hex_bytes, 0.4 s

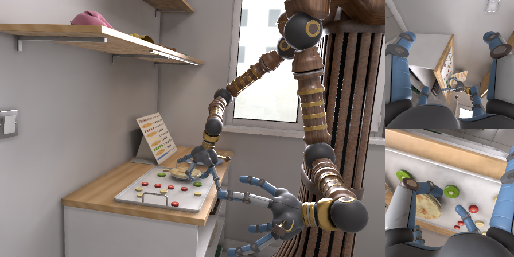R 48 476 1459, -21 96 21, -70 0 -71, 49, tips 0 -34 164, 146 0 157, 0 35 163, -146 0 158. L 152 369 842, -83 25 49, -51 -67 -53, 195, tips 0 110 179, 110 0 179, 0 -110 179, -110 0 179. Base. Camera 512, 1 16 99, 100 -5 0

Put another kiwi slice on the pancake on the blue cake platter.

7FE7E8809800800800BFC800800800800800800800800800800800800800800800800800800000800800800800800800800800800800800800800800800
